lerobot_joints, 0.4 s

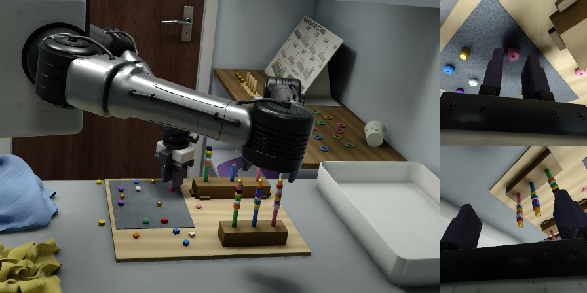R joints 84 45 -93 110 83 -84 20, 491 -199 246, 0 0 -100, -70 71 0, 94. L joints 61 40 -99 109 59 -72 -77, 410 163 49, 0 0 -100, 47 -88 0, 27. Torso joints 410. Base. Camera -179 -1295 831, 41 82 -39, 91 -40 11
{"right_j1.pos": 83.6, "right_j2.pos": 45.3, "right_j3.pos": -92.9, "right_j4.pos": 109.5, "right_j5.pos": 83.0, "right_j6.pos": -84.5, "right_j7.pos": 20.1, "right_grip.pos": 100, "left_j1.pos": 61.2, "left_j2.pos": 40.0, "left_j3.pos": -99.0, "left_j4.pos": 108.7, "left_j5.pos": 58.8, "left_j6.pos": -72.4, "left_j7.pos": -76.7, "left_grip.pos": 28, "t1.pos": 409.6, "forward.pos": 0.0, "left.pos": 0.0, "turn_left.pos": 0.0}

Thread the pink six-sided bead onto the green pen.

{"right_j1.pos": 83.6, "right_j2.pos": 45.2, "right_j3.pos": -92.9, "right_j4.pos": 109.5, "right_j5.pos": 82.9, "right_j6.pos": -84.5, "right_j7.pos": 20.1, "right_grip.pos": 100, "left_j1.pos": 59.3, "left_j2.pos": 39.1, "left_j3.pos": -99.7, "left_j4.pos": 106.0, "left_j5.pos": 57.2, "left_j6.pos": -70.4, "left_j7.pos": -77.3, "left_grip.pos": 28, "t1.pos": 409.7, "forward.pos": 0.0, "left.pos": -0.1, "turn_left.pos": 0.0}
